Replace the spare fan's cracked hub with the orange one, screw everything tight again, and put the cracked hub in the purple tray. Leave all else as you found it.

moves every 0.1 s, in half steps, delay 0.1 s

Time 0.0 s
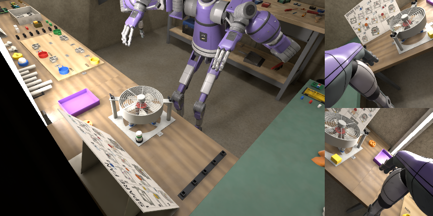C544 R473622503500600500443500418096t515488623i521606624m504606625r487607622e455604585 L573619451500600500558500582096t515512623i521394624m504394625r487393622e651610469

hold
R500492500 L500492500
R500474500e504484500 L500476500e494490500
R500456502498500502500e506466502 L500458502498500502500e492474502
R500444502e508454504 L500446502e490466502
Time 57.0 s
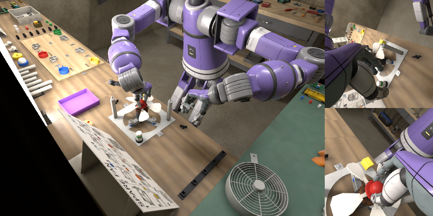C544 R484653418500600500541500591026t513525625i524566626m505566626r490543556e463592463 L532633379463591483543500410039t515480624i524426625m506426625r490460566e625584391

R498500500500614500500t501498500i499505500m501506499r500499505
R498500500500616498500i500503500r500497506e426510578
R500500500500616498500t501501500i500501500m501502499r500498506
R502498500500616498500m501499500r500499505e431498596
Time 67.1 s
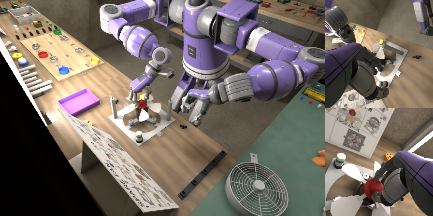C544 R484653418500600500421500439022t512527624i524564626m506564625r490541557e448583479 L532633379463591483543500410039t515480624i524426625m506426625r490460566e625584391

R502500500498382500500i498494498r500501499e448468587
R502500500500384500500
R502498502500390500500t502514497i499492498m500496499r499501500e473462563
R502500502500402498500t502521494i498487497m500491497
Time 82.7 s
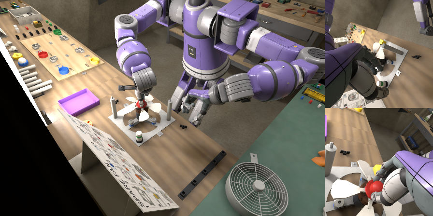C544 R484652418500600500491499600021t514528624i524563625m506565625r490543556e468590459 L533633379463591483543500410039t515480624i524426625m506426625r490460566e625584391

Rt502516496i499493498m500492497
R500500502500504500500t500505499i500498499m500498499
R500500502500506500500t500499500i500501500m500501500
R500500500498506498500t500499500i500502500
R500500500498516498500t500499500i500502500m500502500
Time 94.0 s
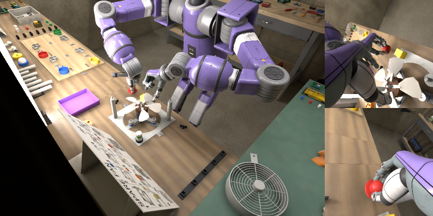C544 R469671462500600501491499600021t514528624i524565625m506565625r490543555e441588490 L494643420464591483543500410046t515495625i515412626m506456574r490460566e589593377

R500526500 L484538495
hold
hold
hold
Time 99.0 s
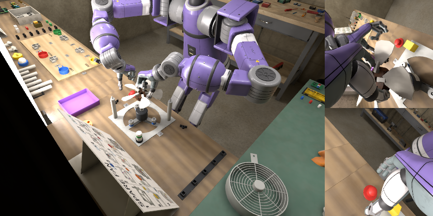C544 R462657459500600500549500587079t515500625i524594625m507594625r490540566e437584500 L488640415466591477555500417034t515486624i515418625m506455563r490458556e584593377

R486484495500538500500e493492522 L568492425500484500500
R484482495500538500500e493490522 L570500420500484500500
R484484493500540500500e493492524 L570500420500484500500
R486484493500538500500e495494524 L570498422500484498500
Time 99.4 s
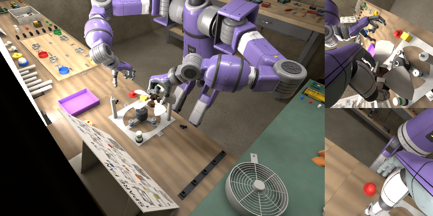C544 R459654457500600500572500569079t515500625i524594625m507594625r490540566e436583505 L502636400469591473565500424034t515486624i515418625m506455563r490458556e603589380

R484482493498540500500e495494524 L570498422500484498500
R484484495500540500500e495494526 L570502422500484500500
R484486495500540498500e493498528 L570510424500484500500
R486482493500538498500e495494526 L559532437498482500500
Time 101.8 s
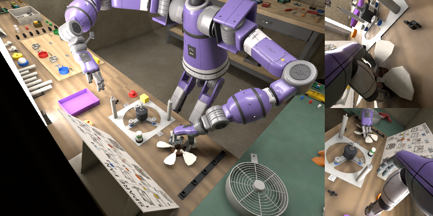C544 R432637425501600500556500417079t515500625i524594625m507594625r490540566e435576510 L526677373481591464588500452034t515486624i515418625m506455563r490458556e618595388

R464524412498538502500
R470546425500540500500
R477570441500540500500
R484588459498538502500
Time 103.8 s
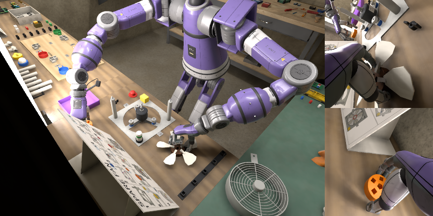C544 R423677402500600500508500400066t515506625i524587625m506588625r490540566e444598488 L526676374481591464588500452040t515490624i515414625m506455564r490458557e618594388

Rt500498500m500501500 L513446523i500499500m500501507r500501506
L509462516m500500506r500501505
L502486506
hold
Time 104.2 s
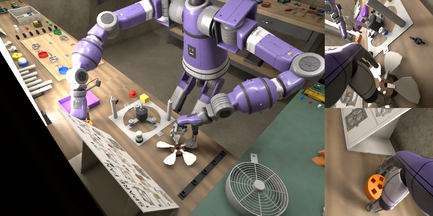C544 R423677402499600500508500400067t515506625i524588625m506588625r490540566e444598488 L529666378481591464588500452047t515496624i515411625m506457573r490460565e624589391

Rt500502500i500497500m500497500 Lm500500501
Rt500504500i500494500m500495500
Rm500495500
Rt500504500i500494500m500495500
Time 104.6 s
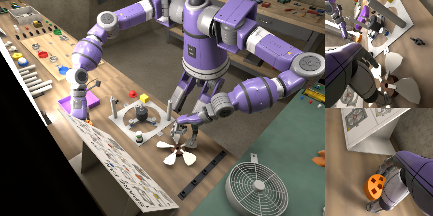C544 R423677402499600500508500400063t515507625i524585625m506585625r490540566e444598488 L528666378481591464588500452047t515496624i515411625m506457574r490460566e624589391

Rt500504500i500495500m500495500
Rt500504500i500495500m500495500
Rt500499500i499500500m500495500
Rt500507500i499497500m500497500r500500499
Rt501516498i499494499m500494498r500500497
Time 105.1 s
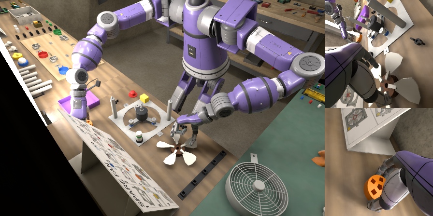C544 R423677402499600500508500400054t515510625i524579625m506579626r490540566e444598488 L528666378481591464588500452047t515496624i515411625m506457574r490460566e624589391

Rt501525497i499490499m500492498
Rt501522497r500500497
Rt501523496i499487498m500488497r500500497
hold
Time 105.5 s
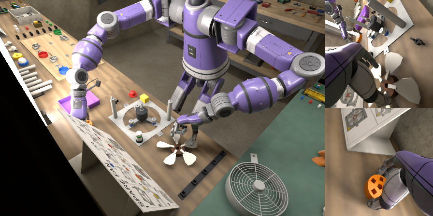C544 R423677402499600500508500400051t515513625i524579625m506579625r490540562e444598488 L528666378481591464588500452047t515496624i515411625m506457574r490460566e624589391

Rr500500497
hold
Rr500501497
Lt500501500i500498500
Lt500507500i500492500
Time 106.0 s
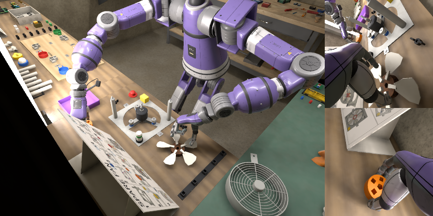C544 R423677402499600500508500400051t515513624i524578625m506579625r490541558e444598488 L528666378481591464588500452047t515496624i515411625m506457574r490460566e624589391

Rr500501498 Lt500512500i500487500
Lt500514499i500487499
Lt500510498i500492498
hold
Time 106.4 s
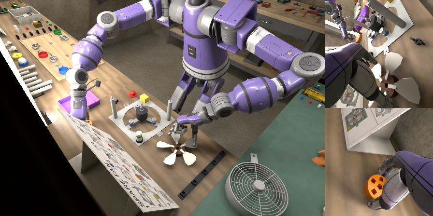C544 R423677402499600500508500400051t515513624i524578625m506579625r490542556e444598488 L528666378481591464588500452068t515509624i515396624m506457574r490460566e624589391

hold
Lt500501500
hold
hold
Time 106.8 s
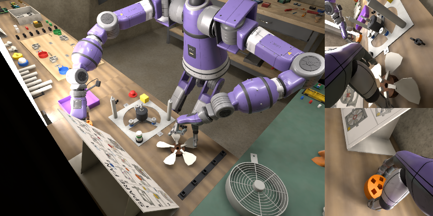C544 R423677402499600500508500400051t515513624i524578625m506579625r490542556e444598488 L528666378481591464588500452070t515513623i515399625m506457574r490460566e624589391

hold
R500474498 L500500500500514494500t500497501i500502500
R500448498 L500500500498530490500t500492501i500507500
R498422500e483438515 L498498500499538488500t500489501i500510500
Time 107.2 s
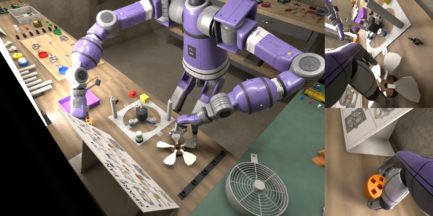C544 R423674402499600500508500400051t515513624i524578625m506579625r490542556e443597488 L528666378481592465584497446067t515511623i515402626m506457574r490460566e623590391

R500414502500502500500e485430515 L498498500499538488500t500489500i500507499
R500400500e489426517 L496496500499538488500t500490498i500508491
R502392500500502498500e493430518 L498498500499538486500t500489492i500511484
R504394502500502498500e497430518 L498500500499538486500t501486483i501511483
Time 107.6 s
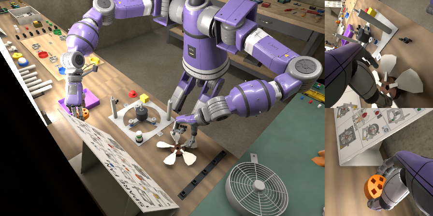C544 R423655402499600500507500400051t515513624i524578625m506579625r490542556e440583492 L528665378480593470566491425046t515497623i515414622m506457574r490460566e619591388

R510398504 L498498500499536486500i501510490
R532406508500502500500 L498498500499536486500t500490489i501510496e463502482
R559422515 L498500500499538486500t500490496i501510499
R581452520500502498500 L498500500499538488500t501489499i501505500
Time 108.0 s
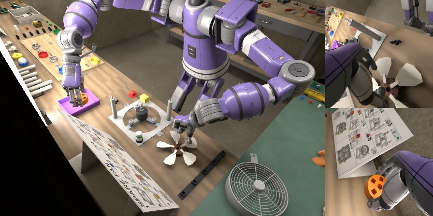C544 R427635403499600499505499400051t515513624i524578625m506579625r490542556e440568496 L528665378481595475542485411025t516482607i517428608m506457574r490460566e612593384

R595478523502502498500e505450526 L498500500499536486500t501490500i500505500
R601494527e503468522 L498498500499536486500t500503500i500501500
R605498527500502500500e501478522 L498498500497538486500t500501499i501505498m500500498r500500498
R607498525e503482514 L498498500497538488500t500503500i500502500m500499500r500500501
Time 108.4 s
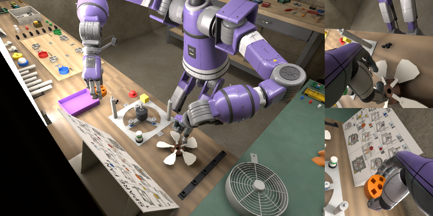C544 R447630408499600500504500400051t515513624i524578625m506579625r490542556e441557501 L527665378484597479515482403015t517475607i517433608m506457574r490460566e604594381

R605502527500502498500e502492504 L498502502499536486500t500497500m500500501r500500501
R603498525500504498500e506490496 L496500500499536486500t501496500
R601504525e511488483 L496500500499536486500
R599522523502502498500e509496476 L498500500499538486500t501496498i501505498m500500499r500500499
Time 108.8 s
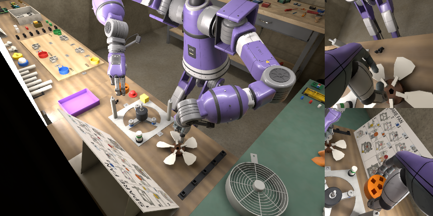C544 R469630414499600499502499400051t515513624i524578625m506579625r490542556e442554503 L527665379488598482487481403012t517473606i517435608m506457574r490460566e595595379

R587538522502502498500e506514466 L498498500499538488500t500499500i500501500m500499500r499500500
R559558515e498536464 L498500500499536488500t500498499i501503499m500500499r500500499
R530570507500502498500e493552470 L498500500497536486500t500500501i500498501m500500501r500500501e478502499
R510570504e491556478 L498502500497538486500e458498496
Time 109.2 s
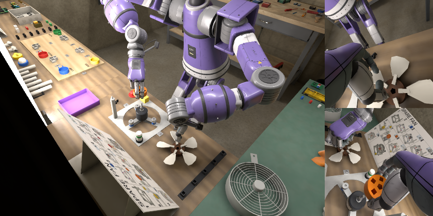C544 R485641417500600500500500400051t515513624i524578625m506579625r490542556e443559495 L527665379493599485456483412008t518470605i518437607m506457574r490460566e585596377

R502552500e493542486 L494498500499538486500
R500530500 L496500502499536486500
R500510500 L498500502499536486500
L498500500497538488500
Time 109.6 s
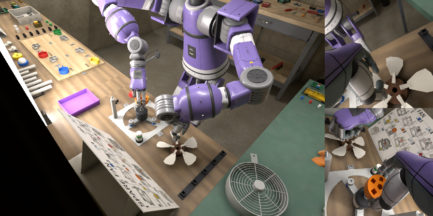C544 R485649417501600500500500400051t515513624i524578625m506579625r490542556e442565493 L527665379499599485433488427009t518471606i518436608m506457575r490460567e576596377

L498500502499536488500
L498502502499538486500
L498502500499538486500e464488502
L498500502497536488500e462472500
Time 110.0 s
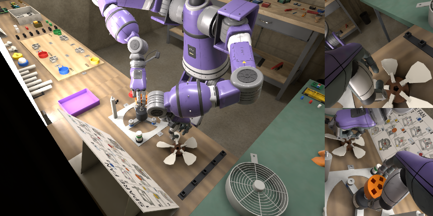C544 R485649417501600500500500400051t515513624i524578625m506579625r490542556e442565493 L526665379503599485416494445009t518471606i518436608m506457575r490460567e571596377

L496498502497538488500e458464500
L498500502499538486500e456466504
L498504500499534488500
L496516502500526490500e470494507
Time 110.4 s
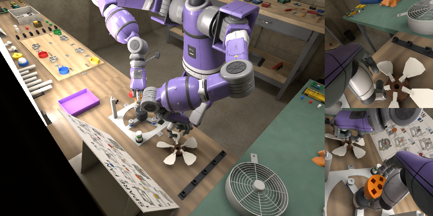C544 R485648417500600500500500400051t515513624i524578625m506579625r490542556e442565493 L526665379508598482405502470009t518471606i518436608m506457575r490460567e563590378

L496530504500518494500e474510505
L496520502
L500508502500502498500
hold
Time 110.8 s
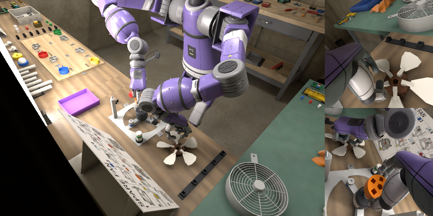C544 R485649417501600500500500400051t515513624i524578625m506579625r490542556e442565493 L525669380509598481402506480009t518471606i518436608m506457575r490460567e558590379

hold
R498510500500500502500
R496518500
R498520502
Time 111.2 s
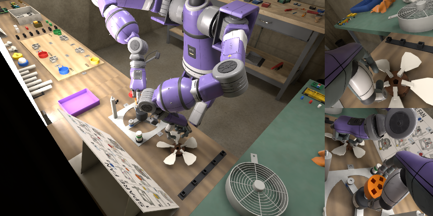C544 R485650418500600500500500400051t515513624i524578625m506579625r490542556e442567493 L526669380510598481402506480009t518471606i518436608m506457575r490460567e558590379

R498516500500498500500
R500518500
R500518500
R500518500
